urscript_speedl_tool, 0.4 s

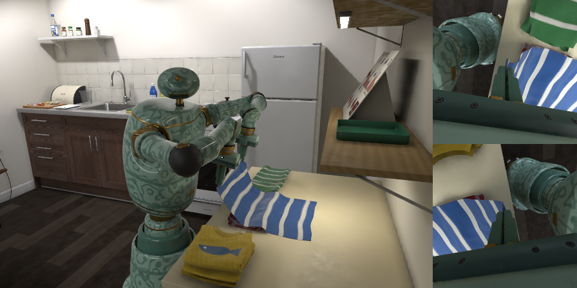R 3 456 1097, -17 98 7, -92 -18 35, 2. L 107 454 1359, -17 98 6, 92 17 -35, 2. Base. Camera 1392, -1 27 96, 100 2 0

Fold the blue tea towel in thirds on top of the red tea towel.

speedl(in_tool([-0.002, -0.068, 0.067, -0.20, 0.00, 0.00]), a=5) # right
rq_move(255) # right
speedl(in_tool([0.002, 0.067, 0.070, 0.20, 0.00, 0.00]), a=5) # left
rq_move(252) # left
set_base([0.000, 0.000, 0.000])
